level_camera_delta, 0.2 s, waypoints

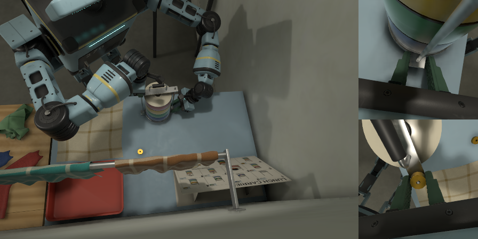R -77 868 459, 1 100 1, 5 1 -100, 25. L 76 1086 488, -63 77 -11, -18 0 98, 28. Base. Camera 1106, 9 93 36, 99 -10 0

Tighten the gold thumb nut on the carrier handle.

R500500500500545500487 L501499500500500500473 B500500500
